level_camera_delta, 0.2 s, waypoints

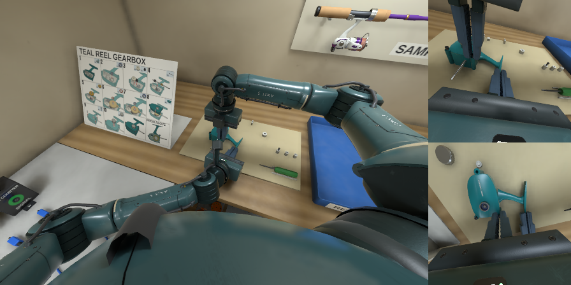R 28 421 404, 0 100 1, 91 0 -42, 6. L 70 449 356, 43 34 84, 89 0 -46, 2. Base. Head -20 49. Camera 477, 0 75 66, 100 0 0

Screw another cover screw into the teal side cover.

R500500500500608500499 L500499501500502500501 B500500500
